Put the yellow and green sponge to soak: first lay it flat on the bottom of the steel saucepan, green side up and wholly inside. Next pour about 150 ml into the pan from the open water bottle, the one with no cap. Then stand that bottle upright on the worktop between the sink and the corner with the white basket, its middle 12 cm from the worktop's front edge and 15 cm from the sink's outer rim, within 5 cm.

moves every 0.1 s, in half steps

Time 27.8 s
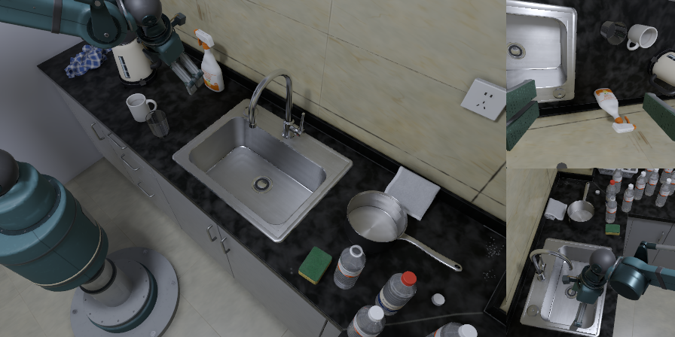C554 R425673471497592540424472559164e299532381

R500500500500500500496
R507502492501494496500
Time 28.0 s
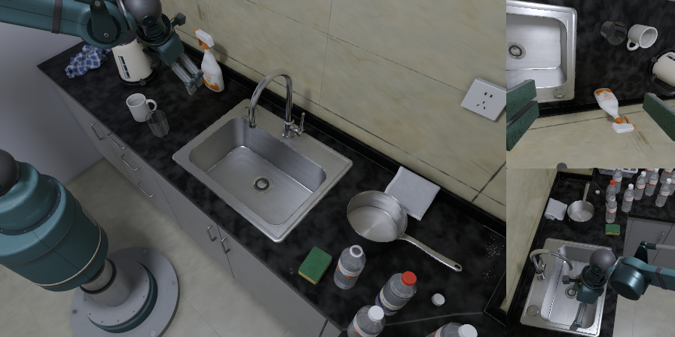C554 R425673471497592540423472558164e299532381

R520506478501484492488
R535510460501474487500
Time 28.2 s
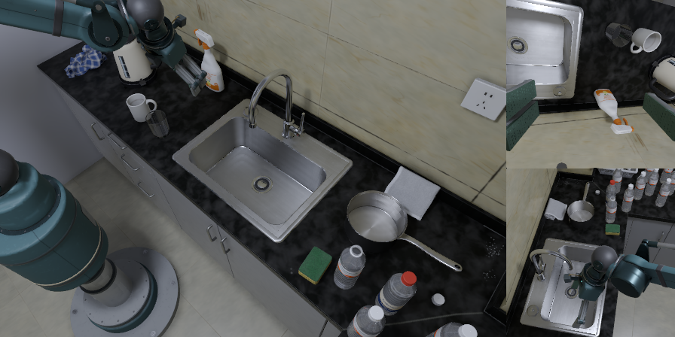C554 R428674468498591540418475552162e300532381

R547512448501466481479
R553516437501460477500
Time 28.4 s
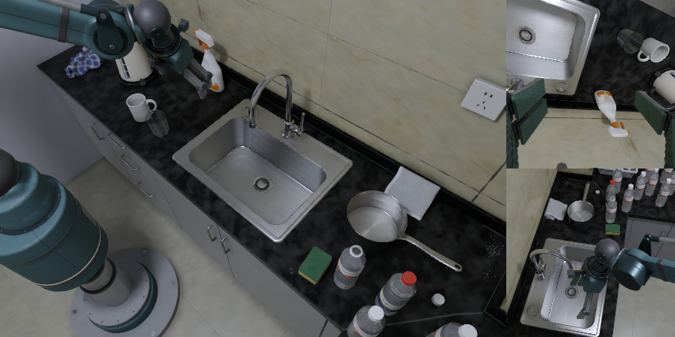C554 R433675462499591541410481539143e302532383

R557520428498454473490
R563524422497450471500
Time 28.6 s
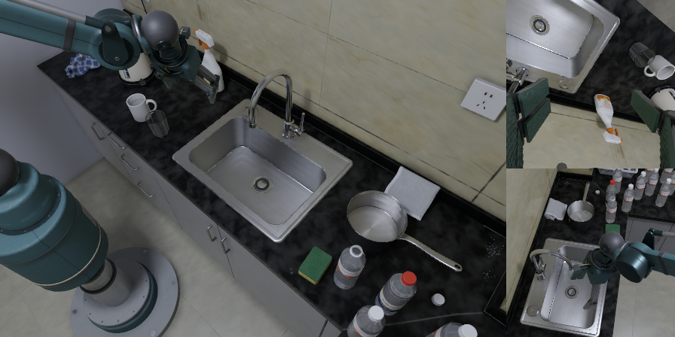C554 R440678453500591542403491521133e306532384

R564524420497450471490
R566526421495450470500
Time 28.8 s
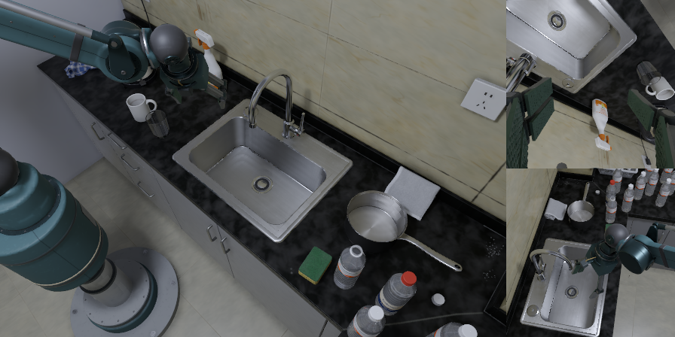C554 R447680445502590543400502501124e311532385

R564528420493452469490
R563530417493452469500
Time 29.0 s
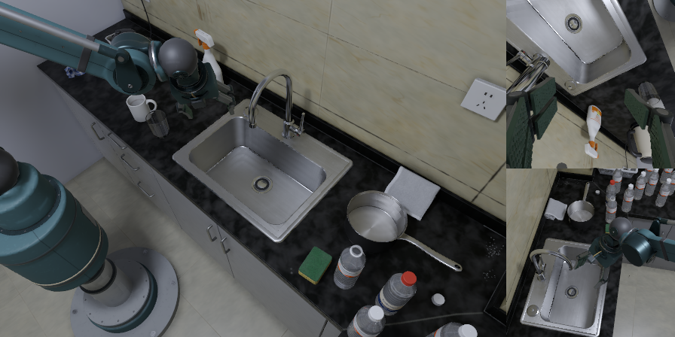C554 R455684436505590543403514482114e317532386

R563530417493450469491
R562532419492452471500
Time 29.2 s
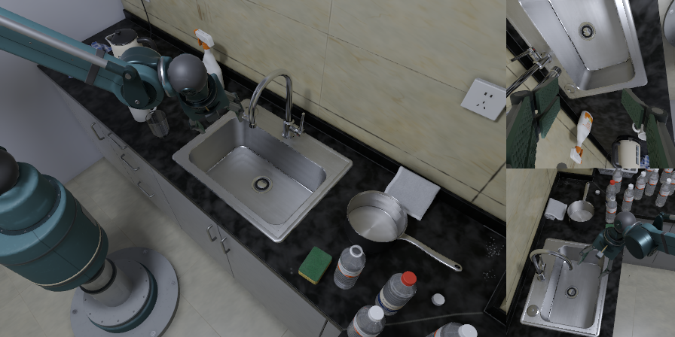C554 R462687427507590543410524463106e323533385

R560534419490454470490
R560534419488452470500
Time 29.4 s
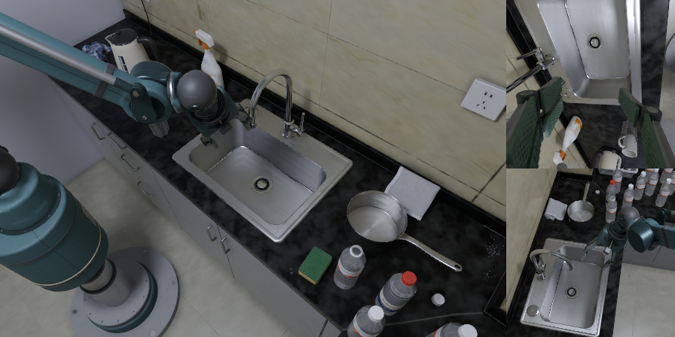C554 R468691418509590543422533447096e330534384

R558534420488452471491
R559536418490454472500
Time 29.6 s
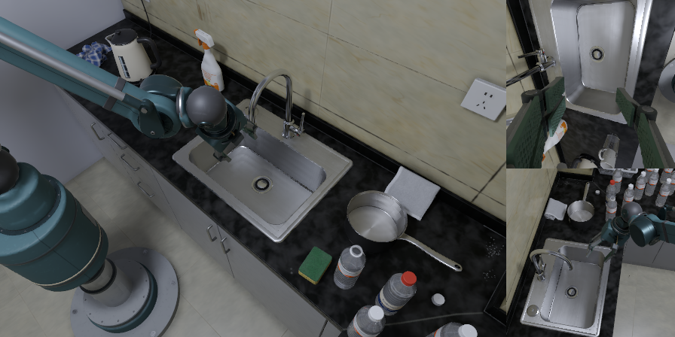C554 R475695409511590543437539433087e338535383

R559538418490454472491
R557540417488454471500
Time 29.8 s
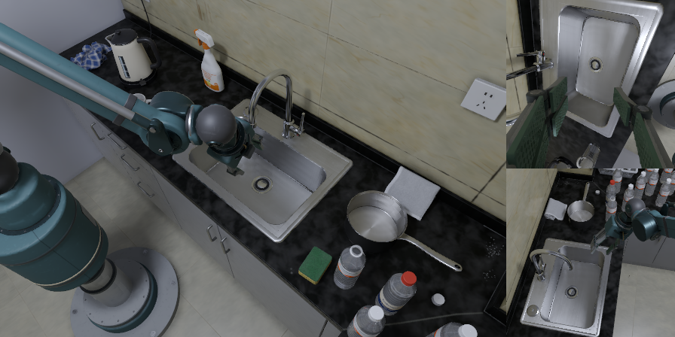C554 R481699400513590543455544422079e345537380

R557540417486454471500
R555540416486454471500
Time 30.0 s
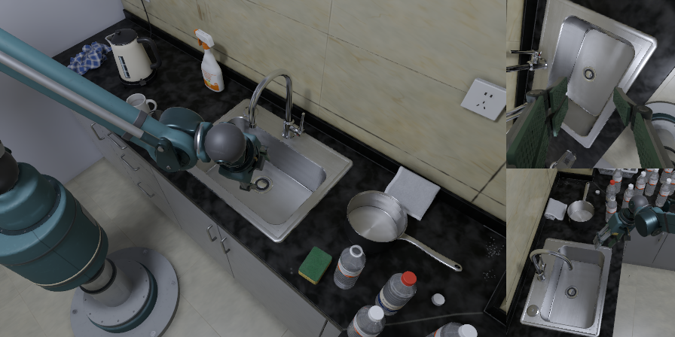C554 R487703390515589542475545414079e352540377

R554542418487454473500
R553542416485456473500
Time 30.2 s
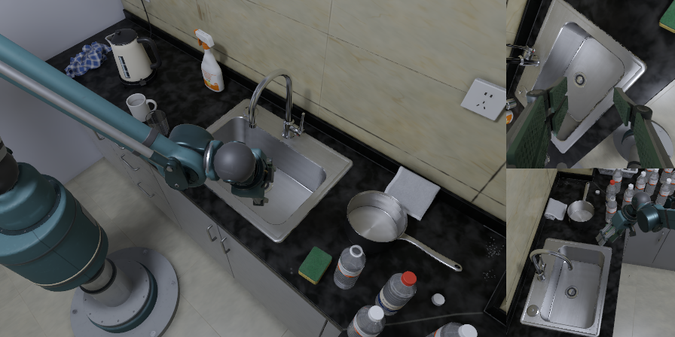C554 R493708381517589542495543410079e360543374

R553542416485456473500
R550544419485456473500
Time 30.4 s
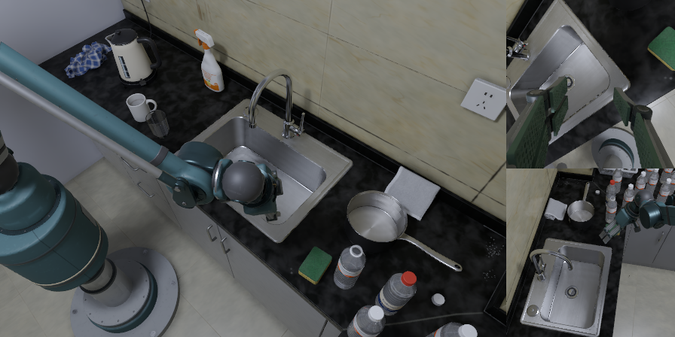C554 R499713372519589541516539409079e366546370

R552546417484456474500
R550546417483456474500
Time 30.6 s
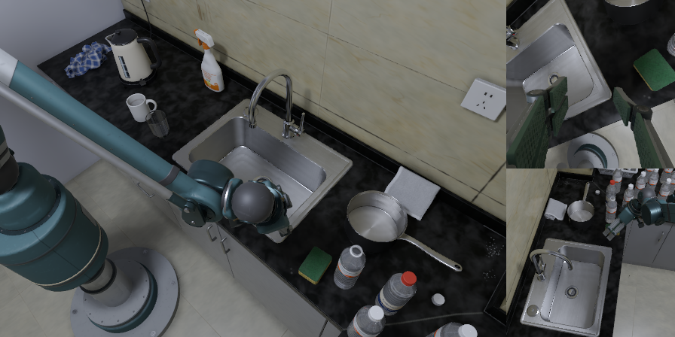C554 R505718363521589541535532412079e373550365

R550546419483456474500
R547546420483458474500
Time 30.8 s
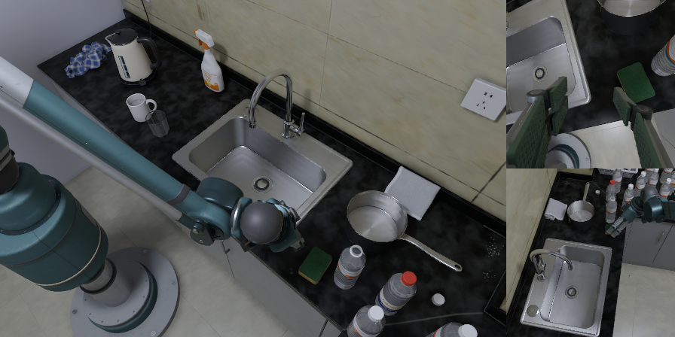C554 R510723354523589540553523418079e380554361

R544548421482458476500
R539542429485462479500
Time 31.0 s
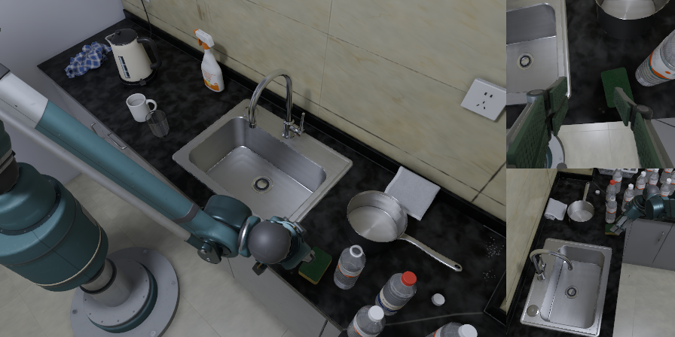C554 R515728345525589539567513427079e385558356

R533536438486470481500
R526528452488476487500
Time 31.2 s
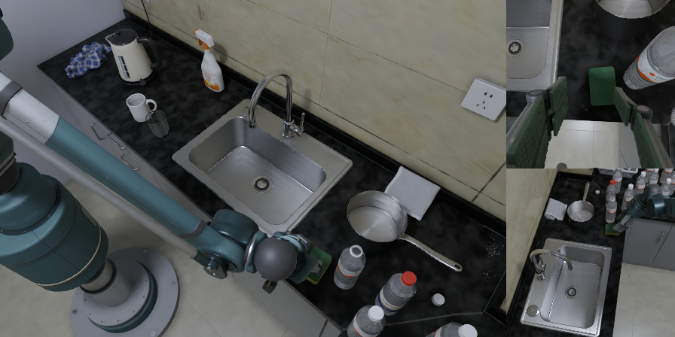C554 R518732339526589538576506435079e389562352

R520522467489482489500
R513514479492490493500
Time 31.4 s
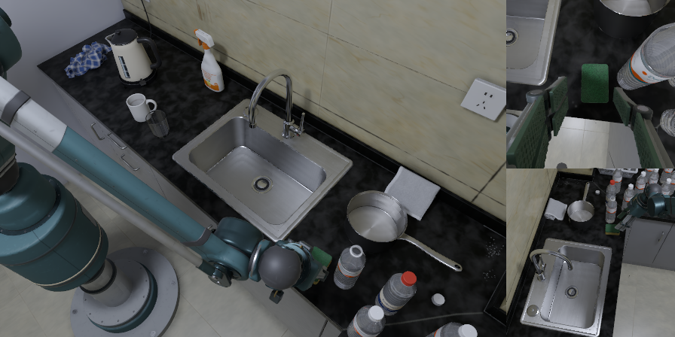C554 R520734335527589537580501440079e392564350

hold
hold
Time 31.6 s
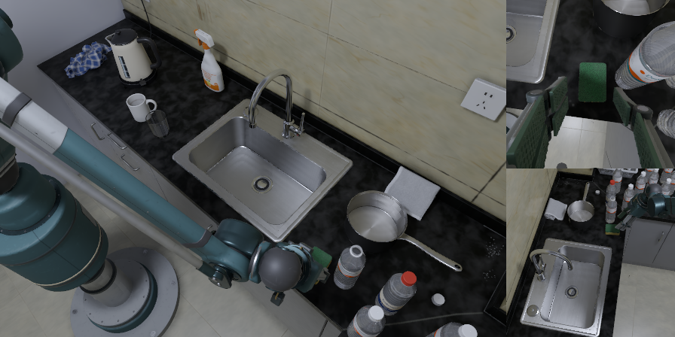C554 R521734335527589537580500440079e392565350

hold
R502502501
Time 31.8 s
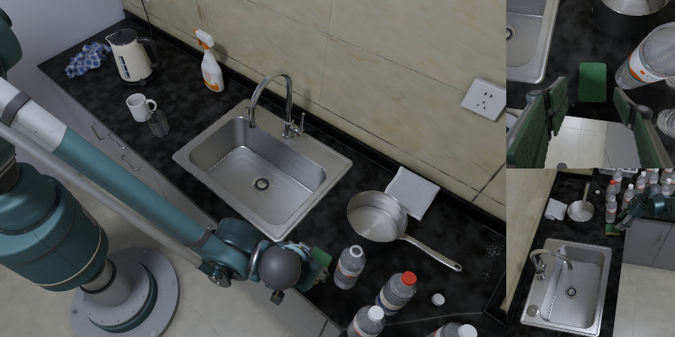C554 R521734335527589536580500440079e392565350

R506516507
R510532513
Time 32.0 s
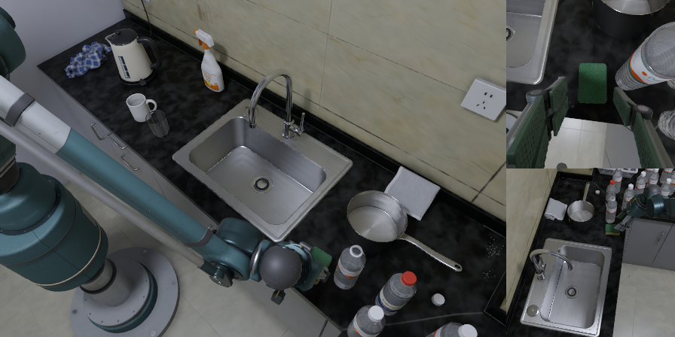C554 R522737336527589536580500440079e393565350

R515548517
R518556520
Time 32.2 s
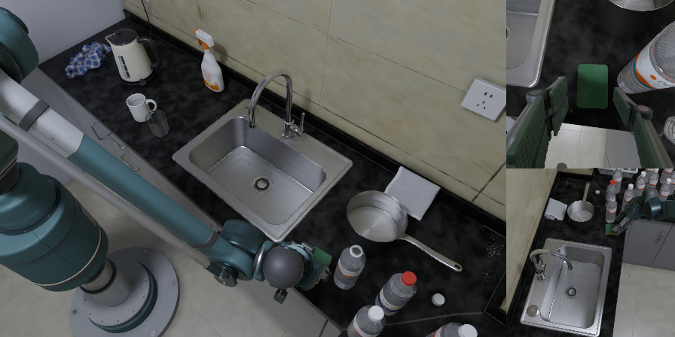C554 R523742338528589536580500440079e397568350

R520558521
R515552521
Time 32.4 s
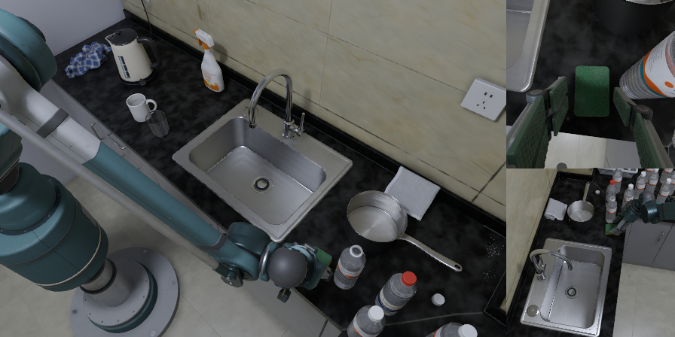C554 R525749341528589536580500440079e401572349

R512540518
R508528512
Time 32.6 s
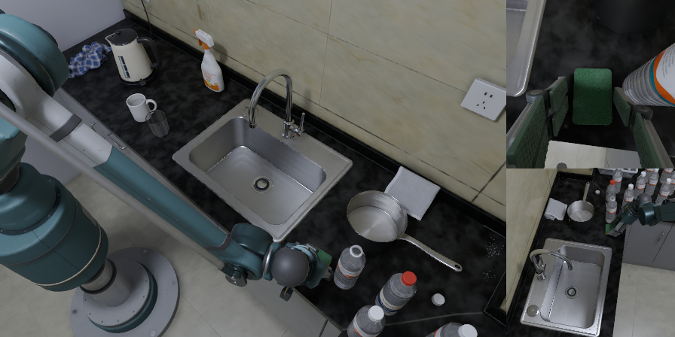C554 R527753343527589536580500440079e405575350

R503514503
R502504501
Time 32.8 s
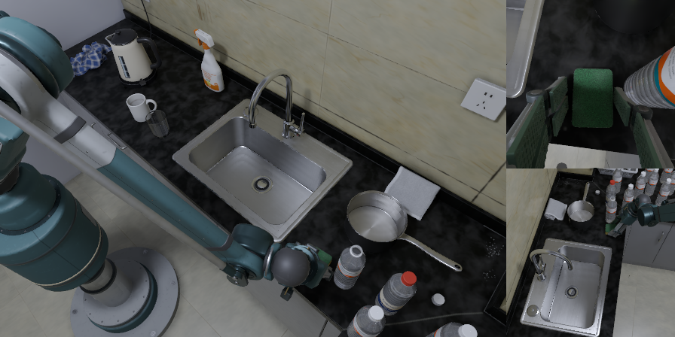C554 R527754343527589536580500440079e406577350

hold
R500498500500502500475
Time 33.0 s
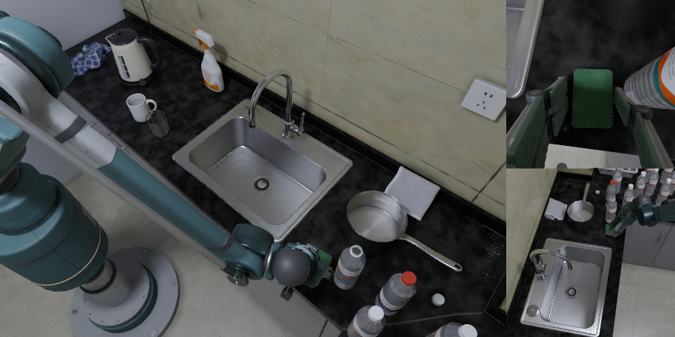C554 R527754343527589536580500440079e406577350

hold
R500500500500500500500
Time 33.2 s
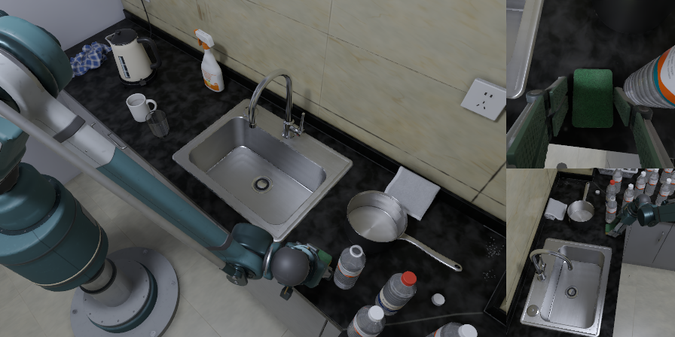C554 R527754343528589536580500439073e406576350

hold
hold
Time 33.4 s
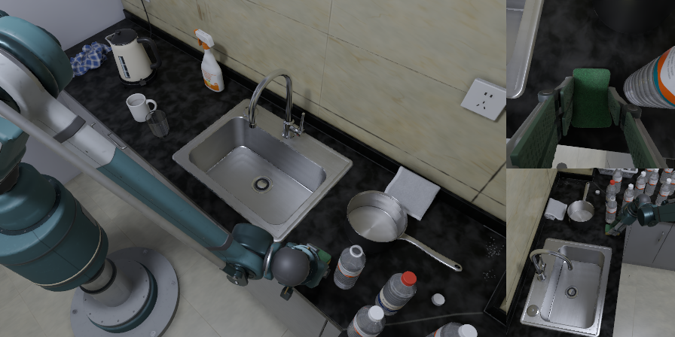C554 R527754343528589536580500440056e406576350

hold
hold
R500500500500500500497
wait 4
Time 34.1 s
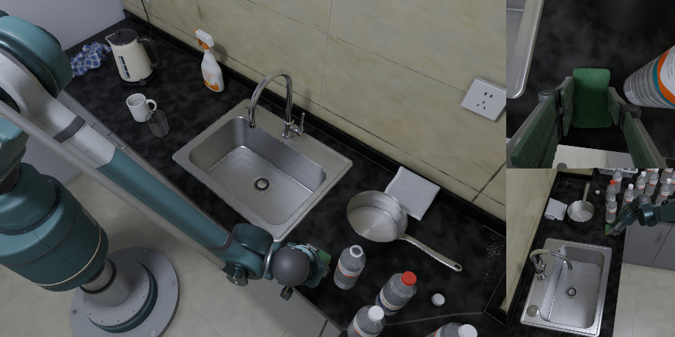C554 R527754343528589536580500440054e406576350

hold
hold
R495484502
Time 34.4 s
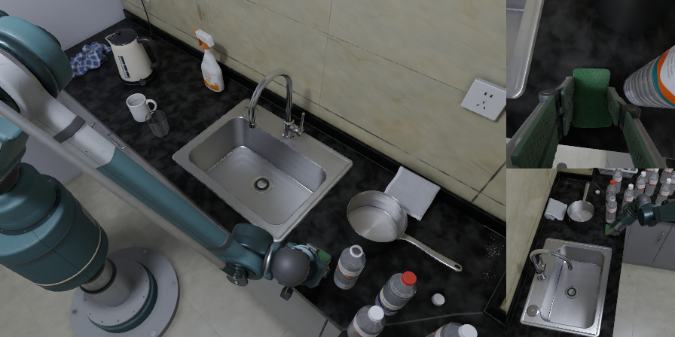C554 R527754343528589536580500440054e406576350

R490464504
R489444513500506500500
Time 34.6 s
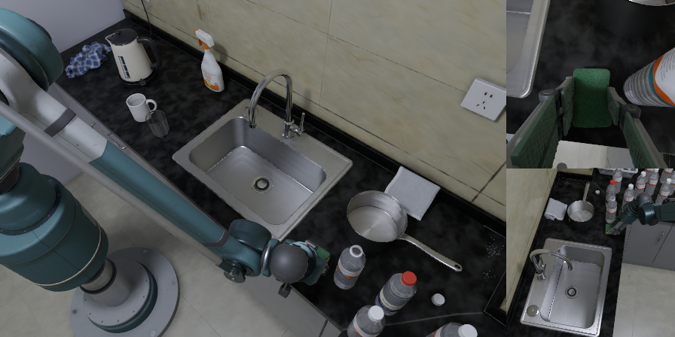C554 R526748343528589536579500439054e403574351

R494438519500514500500
R506444528500524500500
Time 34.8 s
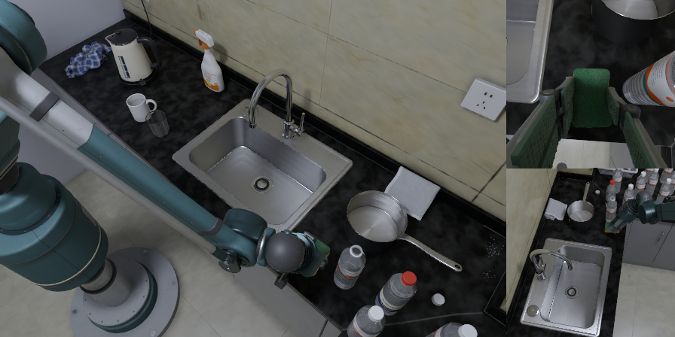C554 R525741346530589534575500434054e398569353

R520456532501532498500
R526464532501536498500
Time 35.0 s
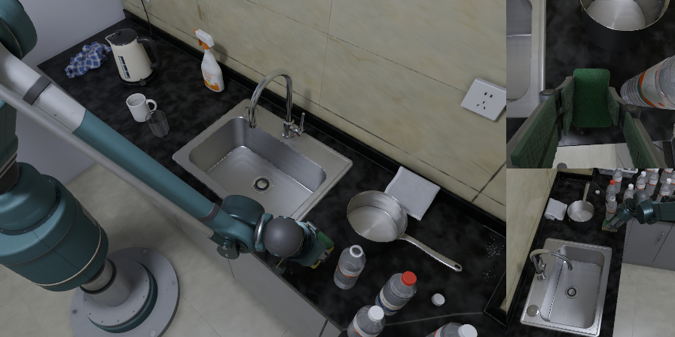C554 R528737349534589530566500425054e395565357

R524464531501536498500
R528466533501534498500
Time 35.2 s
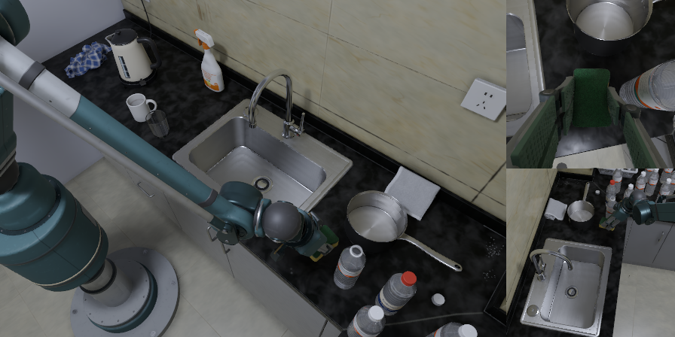C554 R531733353537589525555500416054e392562361

R526466532501534498500
R527468530501536498500
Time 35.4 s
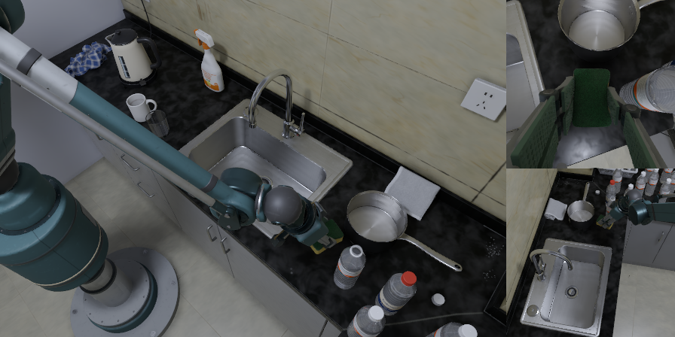C554 R534729356540589520543501410054e390560365

R527468530499536497500
R529470529499534497500
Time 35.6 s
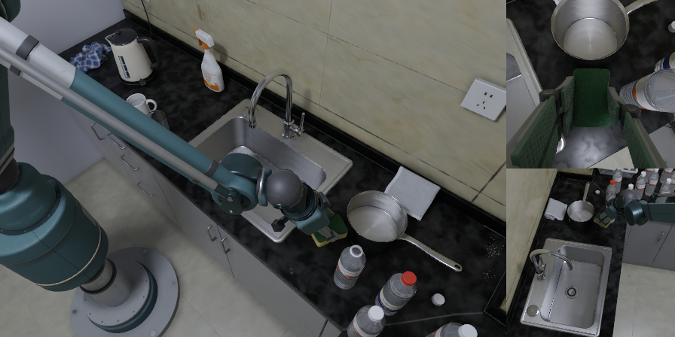C554 R537726360543589513530500405054e388558369

R531476530501534498500
R533482526501534498500
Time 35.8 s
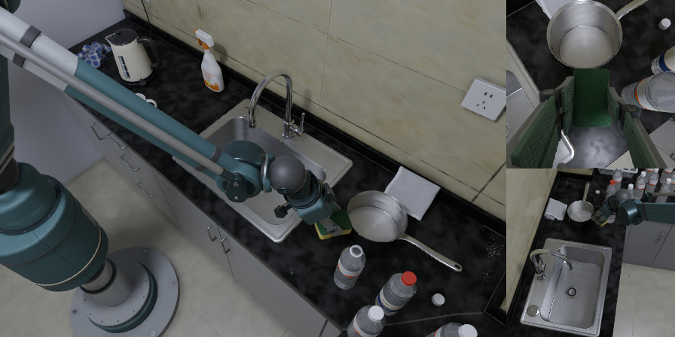C554 R540723363544589508517500401054e388557372

R536488523499534497500
R537494521499534497500
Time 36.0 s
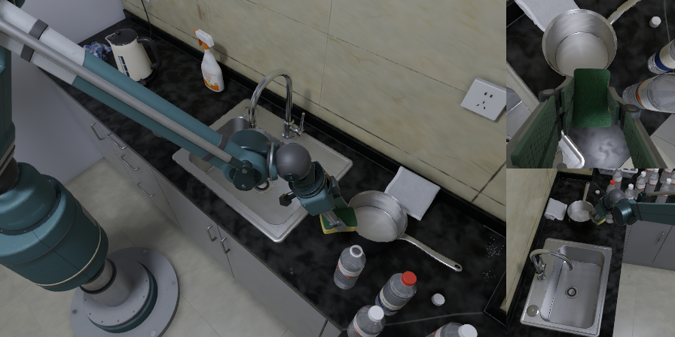C554 R544722365545589501504500400054e389558375

R539498520501534498500
R542500519501534498500
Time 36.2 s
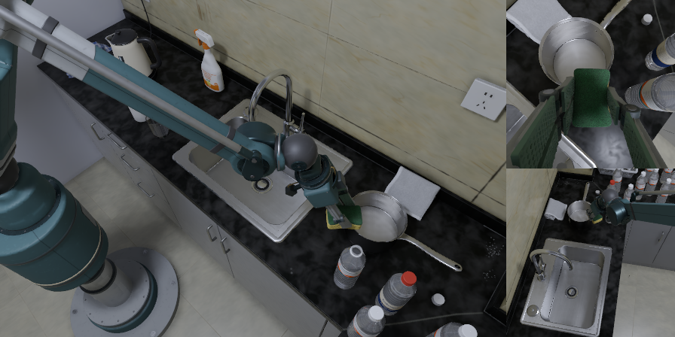C554 R549722367545589496490500400054e391559378

R543502517499534497500
R542502519499534497500
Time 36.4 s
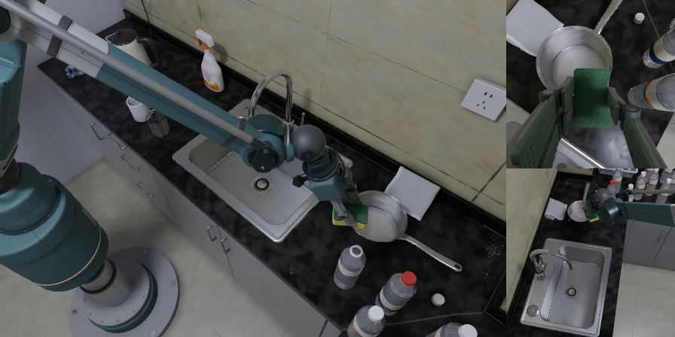C554 R554722369544589490477500403054e394561380

R543500517500536500500
R542502519500534500500
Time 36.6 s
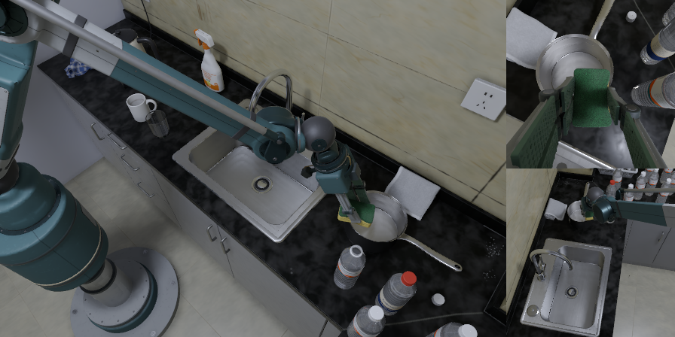C554 R558722371542590484464500407054e398564383

R540502518499534497500
R542502519499534497500
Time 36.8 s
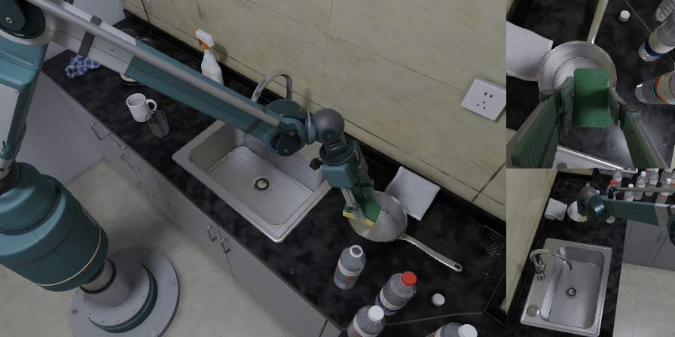C554 R563722374540589478451500413054e401567386

R540502518500532500500
R535502514500528500500
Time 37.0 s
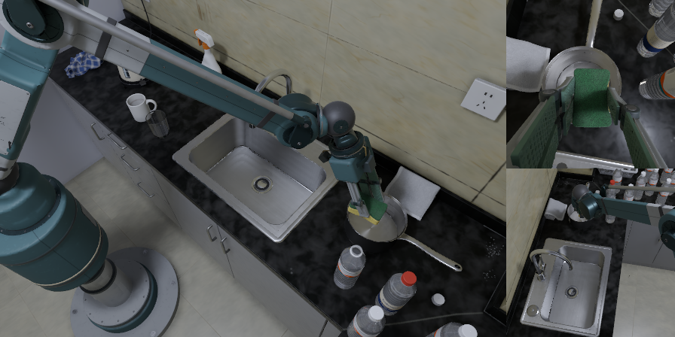C554 R567722376536590474441500419054e406571388

R528502511499524497500
R520500508499516497500
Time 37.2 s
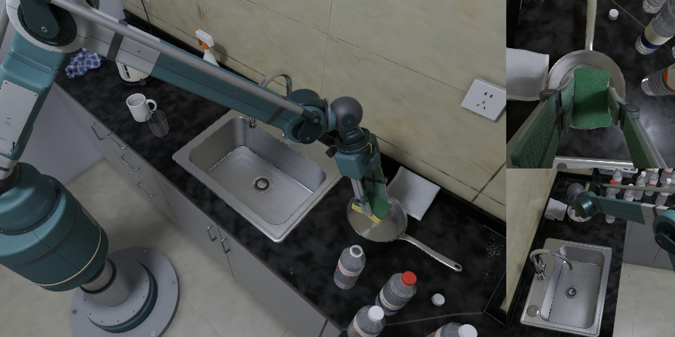C554 R570723376534589470434500425054e409574390

R514500508499510497500
R507500505501506498500
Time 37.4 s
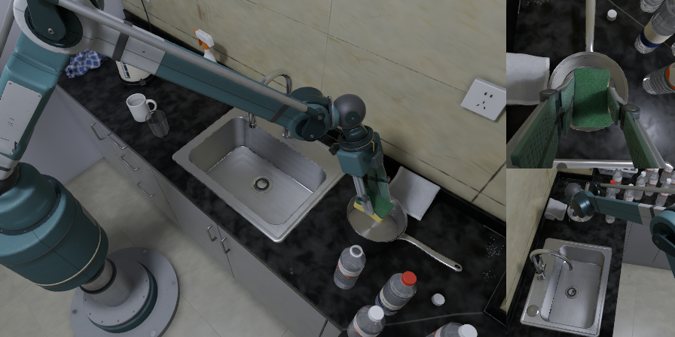C554 R572723377533589469432500427054e410575391

hold
hold
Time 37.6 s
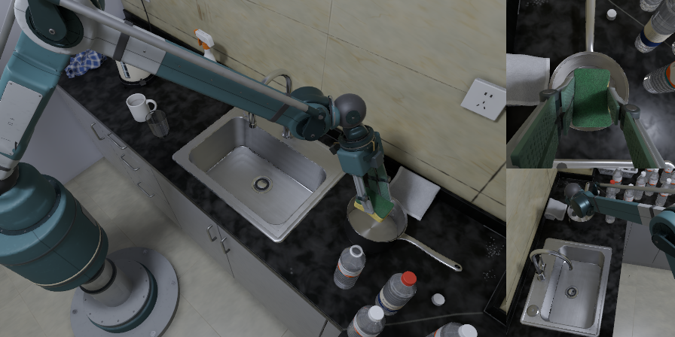C554 R572722377533589469431500427054e410576391

hold
R504518495
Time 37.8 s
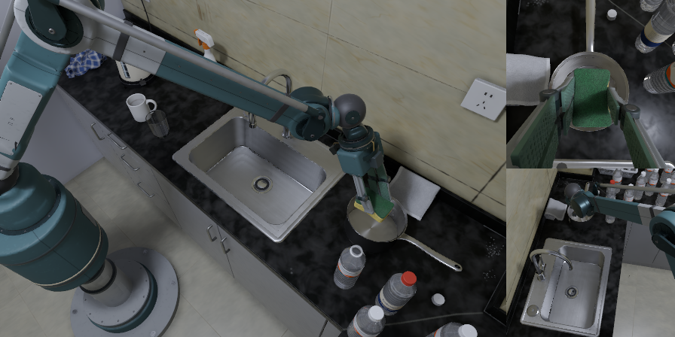C554 R572723377534589469432501427054e410576391

R507540492
R511560487
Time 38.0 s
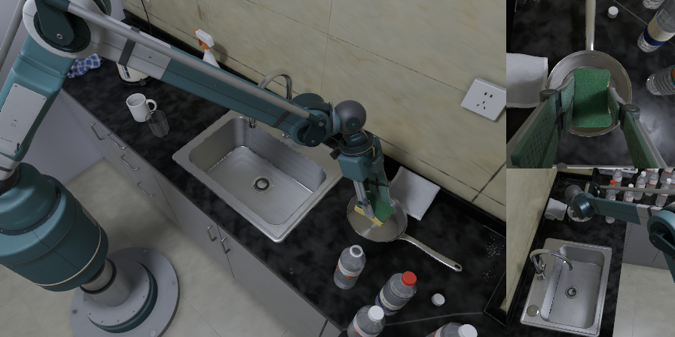C554 R573729376534589469432501427054e413578391

R512568486
R515574484
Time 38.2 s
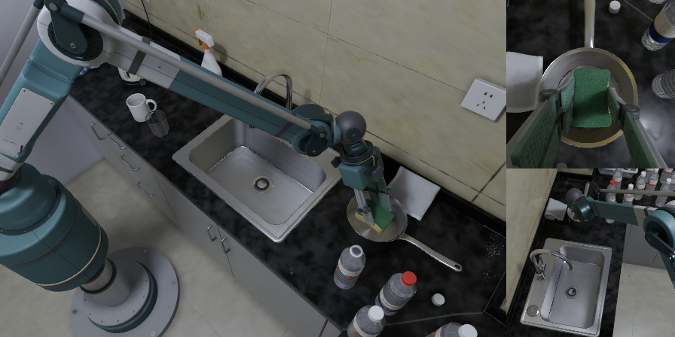C554 R574737374534589469432501427054e416582390

R514574486
R513562490
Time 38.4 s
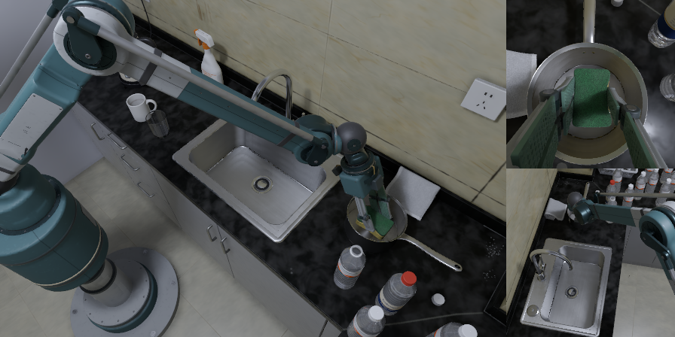C554 R576745373534589469432501427054e421587390

R510550491
R507538492
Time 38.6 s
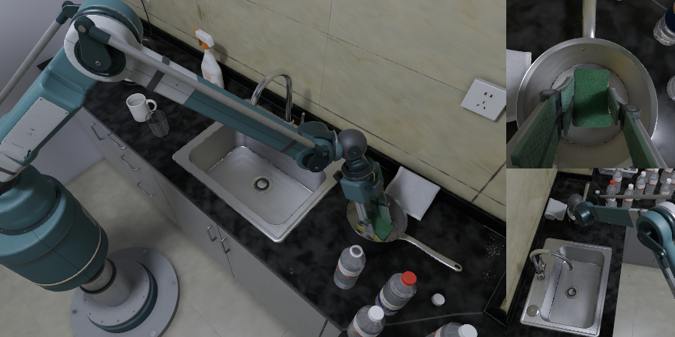C554 R577750372534589469432501427054e424591390

R505530493499500502516
R501516496
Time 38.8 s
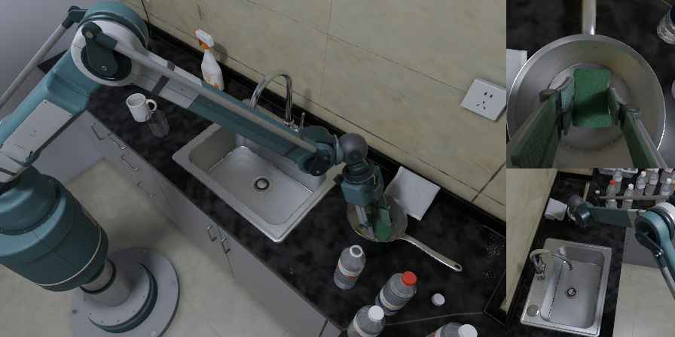C554 R577753371533589469432500427054e426593389

R500504500
R500500500
